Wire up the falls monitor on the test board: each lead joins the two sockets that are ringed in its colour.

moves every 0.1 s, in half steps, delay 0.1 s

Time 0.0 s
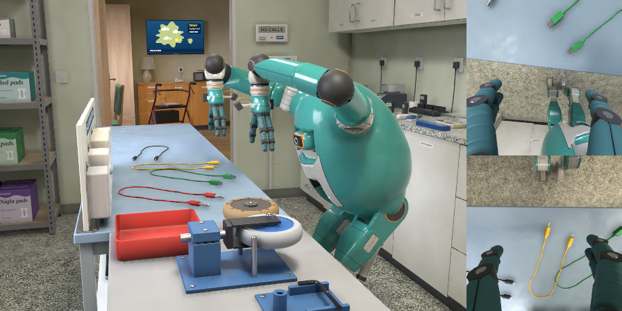C512 R484568696500600499528499404126t500425646i512574647m488574647e487521771 L520569628500600500471500596126t500575645i512426647m488426647e565523570

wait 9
Rt500501500i500499500m500499500 L502500497
R500498500t500509500i500491500m500491500 L514496481
R500494500t500512500i500488500m500488500 L528492463
Rt500511500i500489500m500489500 L543488443
Rt500508499i500490499m500490499 L553486430
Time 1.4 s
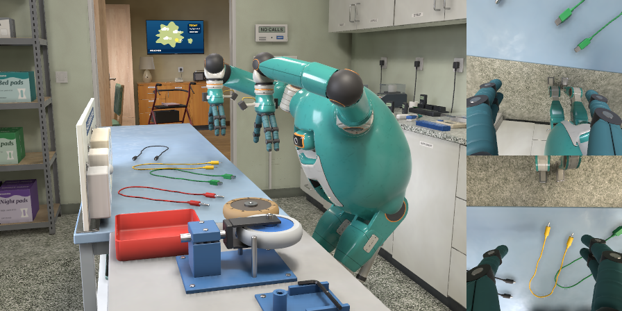C512 R484567696500600499528499404112t500435646i512564647m488564647e487520771 L524568622500600500471500596126t500575645i512426647m488426647e571523568

Rt500507500i500489500m500489500 L546488439
Rt500506500i500489500m500489500 L530492460
Rt500506500i500488500m500488500 L514496481
Rt500507499i500489496m500489496
Rt500508500i500489492m500489492 L500500500
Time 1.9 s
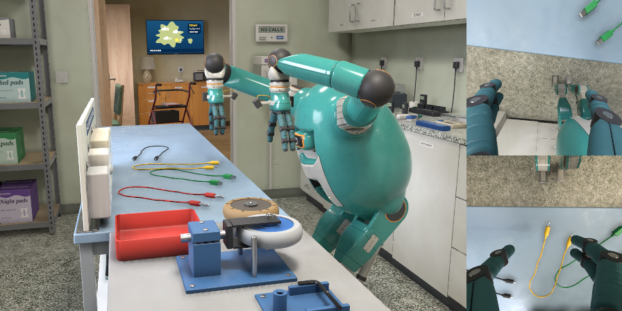C512 R484567696500600499528499404085t500445646i512547647m488547647e487520771 L533566611500600500471500596126t500575645i512426647m488426647e589523564

Rt500508500i500487485m500487485
Rt500509497i500488487m500488487
Rt500509494i500489492m500489492
Rt500509490i500490497m500490497
R498500499499500502500t500512486i500494499m500494499
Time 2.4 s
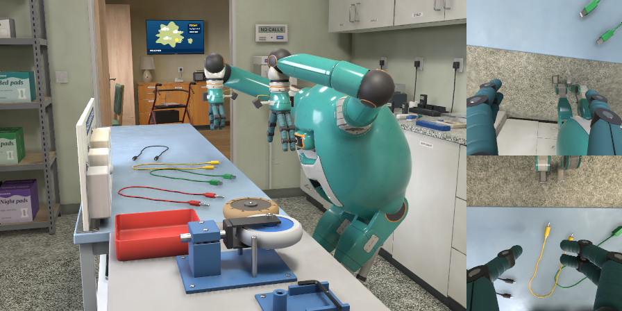C512 R484567696500600499528499404053t500459642i512529631m488529631e487520771 L533566611500600500471500596126t500575645i512426647m488426647e589523564

R497500498501498506500t500511489i500494499m500494499
R494498498500494510500t500508494i500495500m500495500
R491498496498492516500t500506498
R486498492496490519500t500505500
R480500487494488521500t500506500
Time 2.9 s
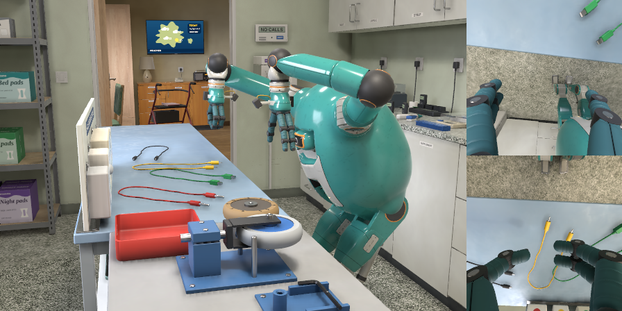C512 R482567695491600498533501406031t500473629i512521631m488521631e487520771 L533566611500600500471500596126t500575645i512426647m488426647e589523564

R472500481489486524500i500499499m500499499e505492506
R466502475484482525500t500501500i500500499m500500499e505498516
R460500470480480527500t500502499i500498499m500498499e502512521
R454498465475478529500t500507497i500494498m500494498
R449492461472476534500t500501500i500500501m500500501
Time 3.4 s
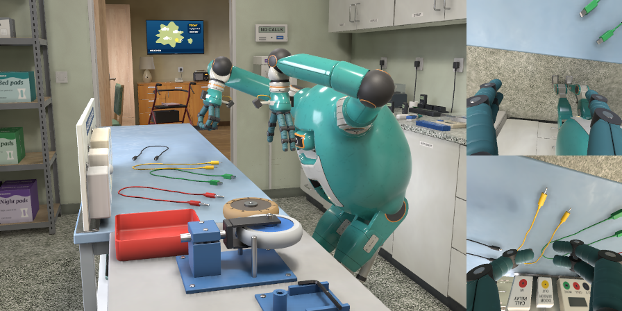C512 R472567688469593480548497412024t500477629i512519630m488519630e488520774 L533566611500600500471500596126t500575645i512426647m488426647e589523564

R449486461471472538500t500500501i500502501m500502501
R453478462471468541500
R461468463473464545500
R469460464476462552500
R483452467478460556500
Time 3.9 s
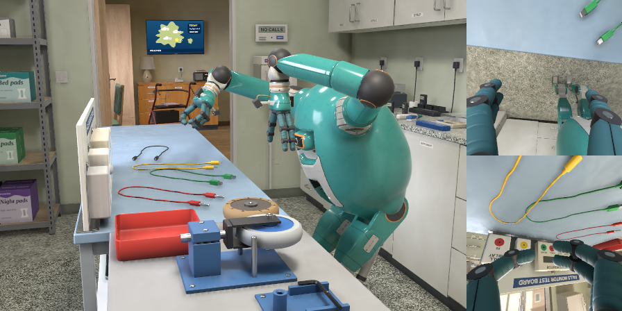C512 R460560676449567446573500432024t500479629i512520630m488520630e489527782 L533565611500600500471500596126t500575645i512426647m488426647e589523564

R496446472480456560500
R507440480482456564500
R512434497482460564500
R511426518480466560500e535510559
R513428535483468555500e546496565
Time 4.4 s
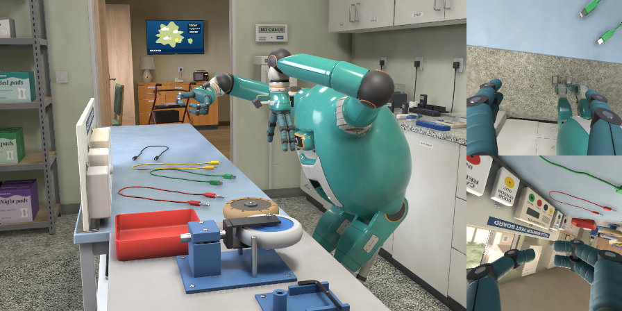C512 R460543671450523416584537460024t500479629i512520631m488520631e493533794 L533566611500600500471500596126t500575645i512426647m488426647e589523564

R525440544492468554500e552492564
R535460547499468554500e554492561
R545478549507466553500
R556500552517466550500
R561522556525466549500
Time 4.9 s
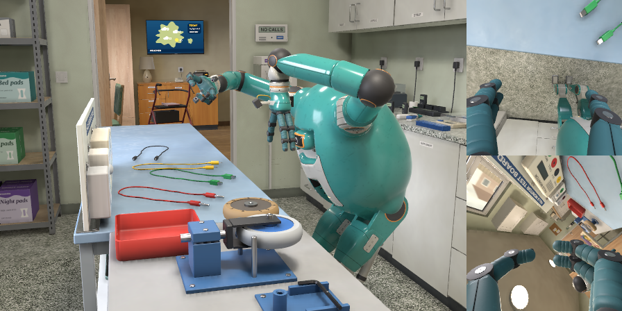C512 R470531684473501404564575483024t500479629i512520631m488520631e507531811 L533566611500600500471500596126t500575645i512426647m488426647e589523564

R561542559533466545500e563486543
R559560565540466540500
R555578574546468535500
R549582582550472530500
R543588593555474524500
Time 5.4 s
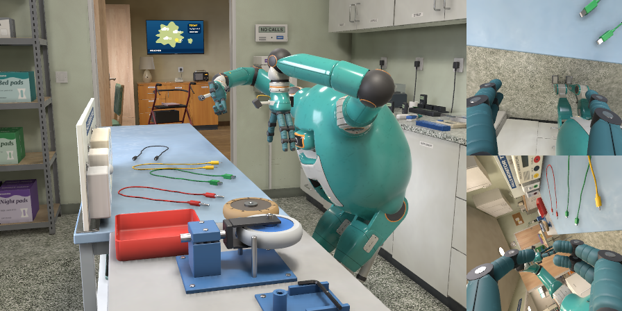C512 R486547703498531405528592529024t500479629i512520631m488520631e525526822 L533566611500600500471500596126t500575645i512426647m488426647e589523564

R537588601558476519500
R531582609559480515500
R529574615560484510500
R526564618558488506500
R522554617556490505500
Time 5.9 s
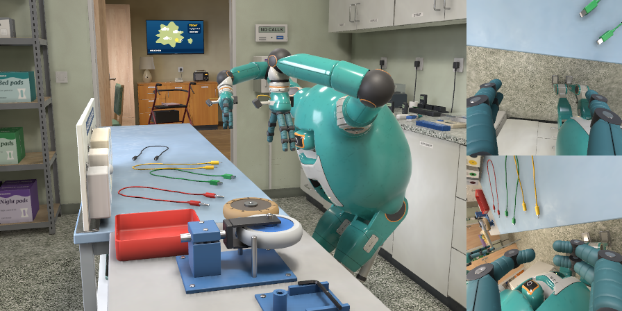C512 R495570734505576435505565576024t500479629i512520631m488520631e542519826 L533566611500600500471500596126t500575645i512426647m488426647e589523564

R522542614553492503500
R521530608548496499500e537486498
R520518600544498498500e531490499
R520510590540498497500e528488496
R519506577535500497500e522486494
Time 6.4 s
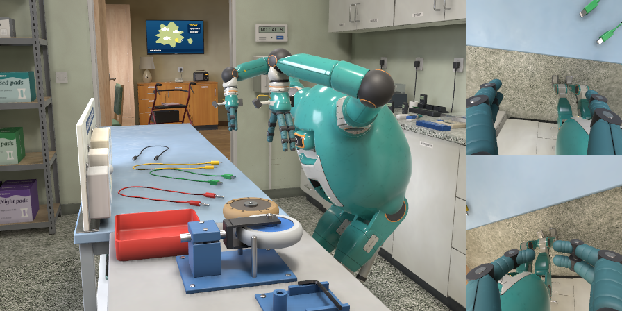C512 R500580766506597475500525597024t500479629i512520631m488520631e554514826 L533565611500600500471500596126t500575645i512426647m488426647e589523564

R516502565531502496500e516488495
R511498551524502498500e514492495
R508496539518500499500
R506498525511500498500
R504500511506500499500
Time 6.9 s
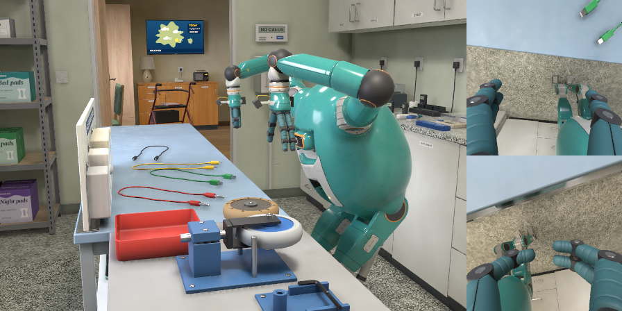C512 R504580781508600499501501600024t500479629i512520631m488520631e560511825 L533566611500600500471500596126t500575645i512426647m488426647e589523564

hold
hold
hold
B501502501
B503506502
B505511503
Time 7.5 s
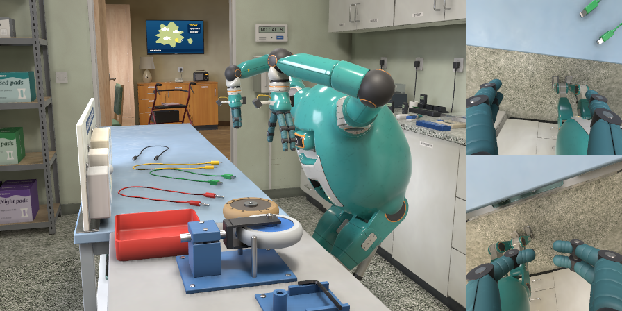C512 R504580781508600500500500600024t500479629i512520631m488520631e560510824 L534565610500600500471500596126t500575645i512426647m488426647e589523564

B508515505
B510519506
B511523507
B513527508
B515530510
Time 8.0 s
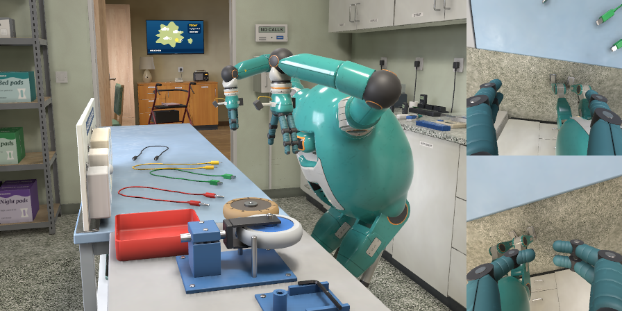C512 R500580768508600500498500600024t500479629i512520631m488520631e556510814 L534565598500600500469501595126t500575645i512426647m488426647e590523554

B516533511
B516534511
B517535511
B518536511
B518537512
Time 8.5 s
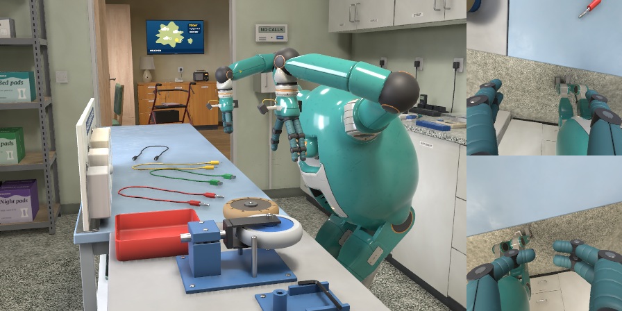C512 R495580743508600500494500600024t500479629i512520631m488520631e549510792 L535565574500600500465500594126t500575645i512426647m488426647e593523534

B518537512
B517536511
B517535511
B516533511
B515530510
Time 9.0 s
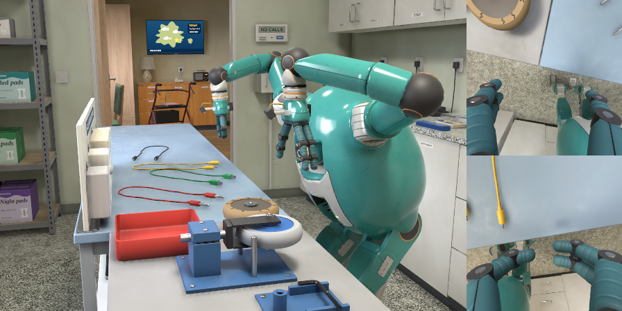C512 R490580716508600501490500599024t500479629i512520631m488520631e542510767 L538566550500600500461500592126t500575645i512426647m488426647e598523511

B513526508
B511523507
B509520506
B508516505
B506511504
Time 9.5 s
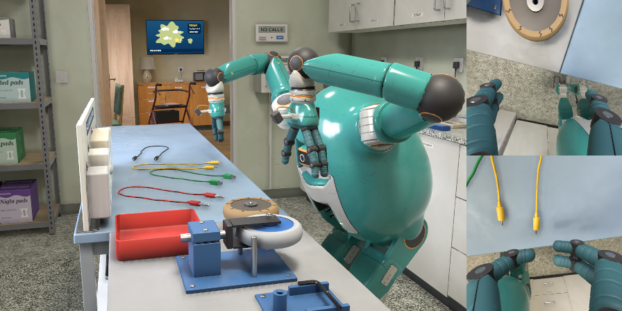C512 R487580699508600501487500599024t500479629i512520631m488520631e537510750 L540566533500600500458500591126t500575645i512426647m488426647e601523496

B504507502
hold
hold
R499502502i500501500m500501500
R494512501t500498500i500502500m500502500
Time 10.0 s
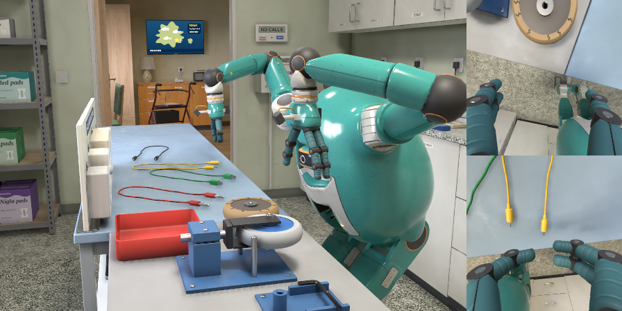C512 R487580695508600501486500599024t500479629i512520631m488520631e536510746 L540566530500600500458500591126t500575645i512426647m488426647e602523492

R491524498
R487534498
R483544500
R480548500
R481548498
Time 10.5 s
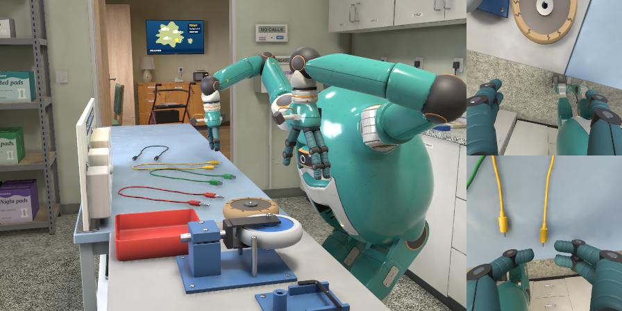C512 R483589695509600501486500599027t500477629i512522631m488522631e532511745 L540566530500600500458500591126t500575645i512426647m488426647e602523492

R486544499
R491540498
R496534499
R500526500
hold
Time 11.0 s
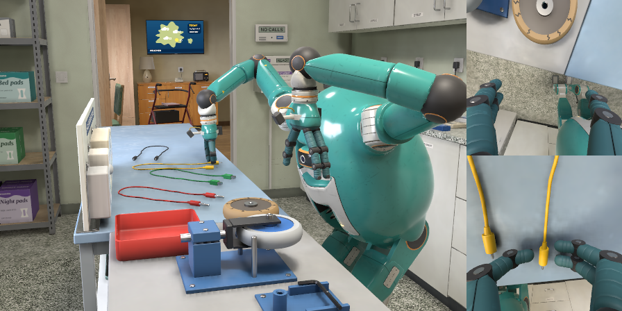C512 R480600695509600501486500599027t500477629i512522631m488522631e525513744 L540566530500600500458500591126t500575645i512426647m488426647e602523492

R500502500
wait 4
R498502499i500501501
hold
hold
hold
Rt500505500i500496501m500495500
hold
Ri500495500m500495500
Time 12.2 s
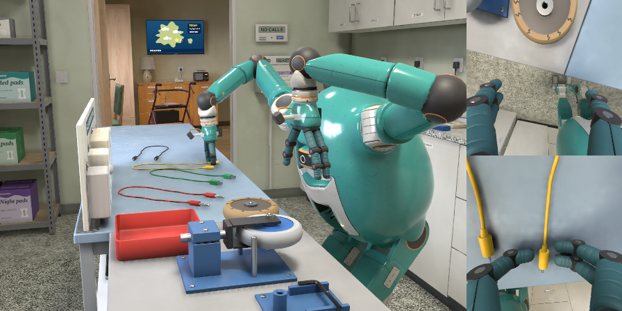C512 R480601695508600501486500599024t500479629i512520630m488520631e524514744 L540566530500600500458500591126t500575645i512426647m488426647e602523492

Rt500503500i500495500m500495500
Ri500495500m500495500
R500500500t500503500m500495500
Rt500503500i500496501m500495500
Rt500504500i500496501m500495500
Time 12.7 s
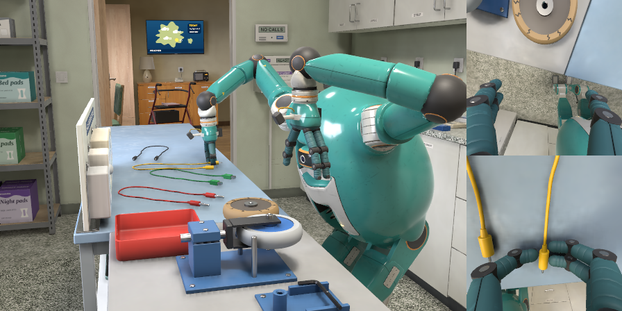C512 R480601695508600501486500599012t500484629i512513630m488513631e524514744 L540566530500600500458500591126t500575645i512426647m488426647e602523492

Rt500504500i500496500m500498500
Rt500499500i500498500m500500499
Rt500507495i500494497m500493496
Rt500515490i500487493m500486492
Rt500521485i500483489m500481489
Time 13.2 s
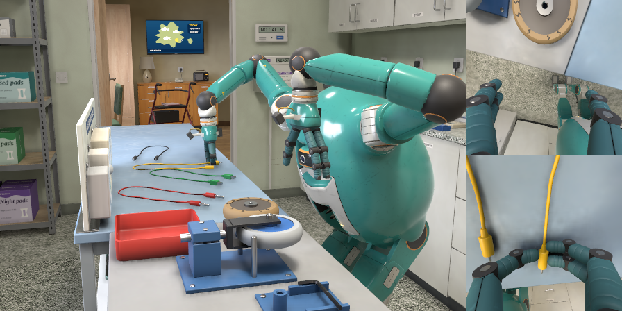C512 R480601695508600501486500599007t500486629i512510630m488510630e524514744 L540566530500600500458500591126t500575645i512426647m488426647e602523492

hold
hold
Ri500484490
Rt500520487m500482489
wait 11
R500484500
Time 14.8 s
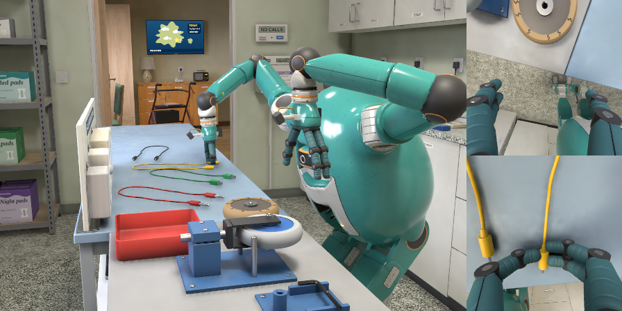C512 R480601695508600501486500599005t500488629i512509630m488510631e524514744 L540566530500600500458500591126t500575645i512426647m488426647e602523492

R500456500500502500500
R498436499500520500500
R494430498500550500500e520496503
R482436491500570500500
R464450481498578499500
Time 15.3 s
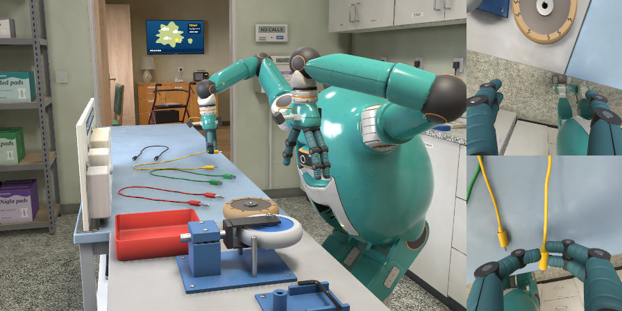C512 R480588694508600500505500600005t500488629i512509630m488510631e528512745 L540566530500600500458500591126t500575645i512426647m488426647e602523492

R449470471498578499500
R441488465498578499500
R438498463498578499500
R438500463500578500500
R437500465500580500500
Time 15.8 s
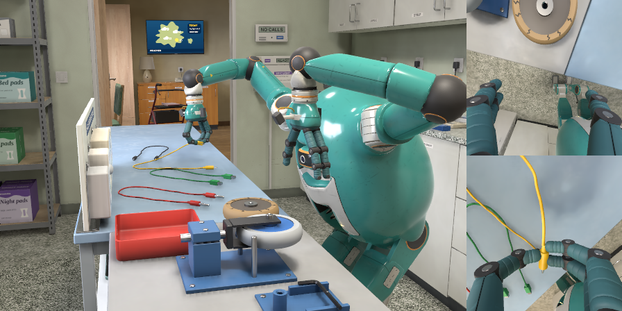C512 R466581686506600493571500570005t500488629i512509630m488510631e517516742 L540566530500600500458500591126t500575645i512426647m488426647e602523492

R437500465500580500500
R438502463500578500500
R438502463500578500500
R438500463500580500500e443542469
R439500464499580502500
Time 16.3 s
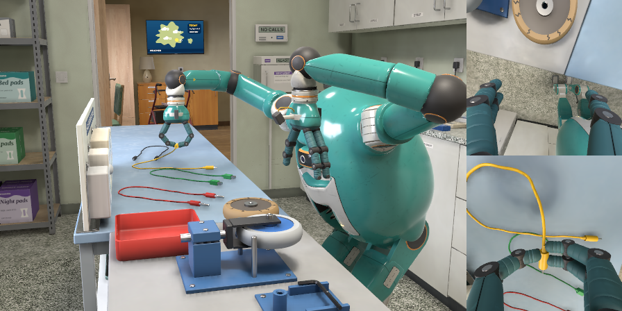C512 R449581676501600491600499503005t500488629i512509630m488510631e498530737 L540566530500600500458500591126t500575645i512426647m488426647e602523492

R439500464499578502500
R438502463500578500500
R438502463500580500500
R437502465500580500500
R440506467500574500500
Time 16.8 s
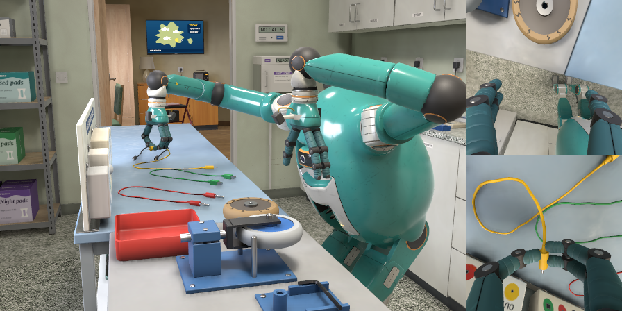C512 R432581666495600493575499434005t500488629i512509630m488510631e484539724 L540566530500600500458500591126t500575645i512426647m488426647e602523492

R443512469499564502500
R445520476500546503500
R452530484502522501500
R467526490
R485514496
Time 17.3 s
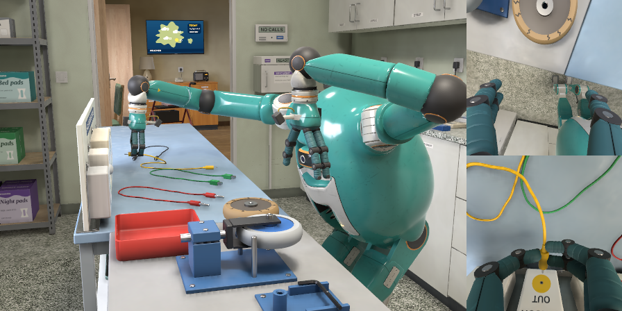C512 R416586658493600497534500406005t500488629i512509630m488510631e474544710 L540566530500600500458500591126t500575645i512426647m488426647e602523492

hold
R502500501499500502500
hold
hold
R497500498
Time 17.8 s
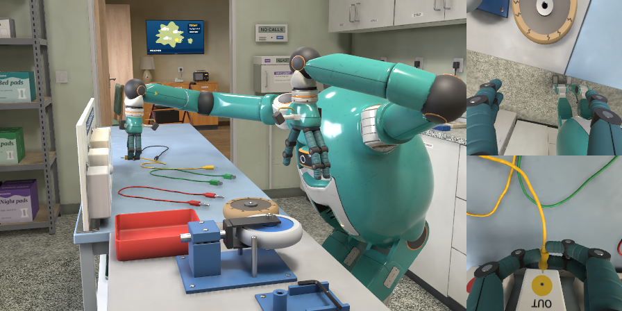C512 R415588658492600497534500406005t500488629i512509630m488510631e474545709 L540566530500600500458500591126t500575645i512426647m488426647e602523492

R492500497
R490500497
R488500499
R488500499
R490500497
